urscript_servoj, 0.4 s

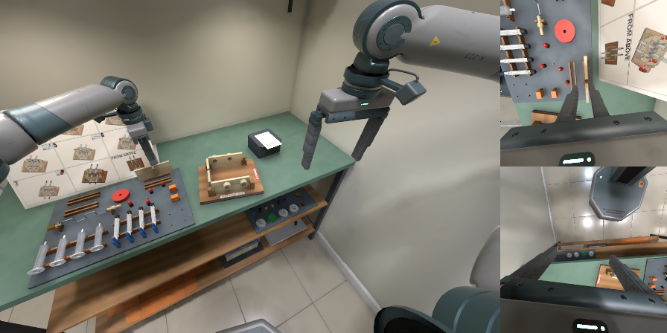R joints 119 60 -94 129 -65 97 -111, 431 -295 274, 0 0 -100, 0 100 0, 128. L joints 91 28 -90 68 91 -90 -32, 744 218 107, -1 -1 -100, 95 30 -1, 26. Torso joints 646. Base. Head -13 43. Camera 137 -19 576, 71 -17 -69, -23 -97 0
servoj([2.0805, 1.0528, -1.6431, 2.2442, -1.1429, 1.6999, -1.9314]) # right
rq_move(0) # right
servoj([1.5817, 0.4908, -1.5704, 1.1941, 1.5848, -1.5768, -0.5618]) # left
rq_move(202) # left
set_torso([0.646])
set_base([0.000, 0.000, 0.0000])
set_head([-0.2301, 0.7510])

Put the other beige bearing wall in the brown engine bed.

servoj([2.0784, 1.0540, -1.6442, 2.2462, -1.1454, 1.6983, -1.9309]) # right
servoj([1.5612, 0.5010, -1.5762, 1.1789, 1.5628, -1.5533, -0.6745]) # left
set_base([0.000, 0.000, 0.0002])
